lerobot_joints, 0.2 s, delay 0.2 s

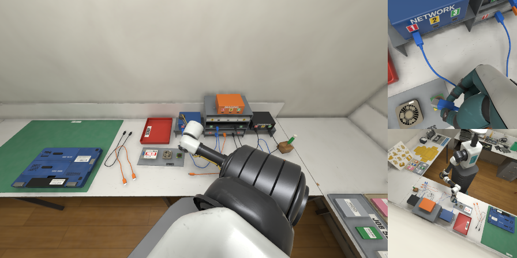R joints -13 32 123 20 -92 124, 363 -348 120, 41 46 -79, -9 -84 -53, 3, tips 18 34 124, 16 59 126, 7 45 62, -10 43 56, -22 42 51. Torso joints 448. Base. Head -50 48. Camera 41 -65 748, 43 -51 -75, -77 -64 0
{"j1.pos": -13.3, "j2.pos": 32.2, "j3.pos": 123.0, "j4.pos": 19.8, "j5.pos": -92.0, "j6.pos": 123.6, "grip.pos": 3, "thumb_x.pos": 17.5, "thumb_y.pos": 33.8, "thumb_z.pos": 124.2, "index_x.pos": 16.3, "index_y.pos": 58.9, "index_z.pos": 125.7, "middle_x.pos": 6.7, "middle_y.pos": 44.9, "middle_z.pos": 62.4, "ring_x.pos": -10.1, "ring_y.pos": 43.3, "ring_z.pos": 55.9, "little_x.pos": -21.9, "little_y.pos": 41.6, "little_z.pos": 51.2, "t1.pos": 447.5, "forward.pos": 0.0, "left.pos": 0.0, "turn_left.pos": 0.0, "pan.pos": -49.9, "tilt.pos": 48.0}

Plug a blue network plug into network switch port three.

{"j1.pos": -8.9, "j2.pos": 24.6, "j3.pos": 118.0, "j4.pos": 2.7, "j5.pos": -96.9, "j6.pos": 127.7, "grip.pos": 0, "thumb_x.pos": 18.6, "thumb_y.pos": 46.8, "thumb_z.pos": 120.2, "index_x.pos": 18.3, "index_y.pos": 44.9, "index_z.pos": 119.7, "middle_x.pos": 6.7, "middle_y.pos": 45.0, "middle_z.pos": 62.4, "ring_x.pos": -10.3, "ring_y.pos": 43.6, "ring_z.pos": 55.6, "little_x.pos": -21.5, "little_y.pos": 41.5, "little_z.pos": 51.2, "t1.pos": 447.5, "forward.pos": 0.0, "left.pos": 0.0, "turn_left.pos": 0.0, "pan.pos": -49.7, "tilt.pos": 48.1}
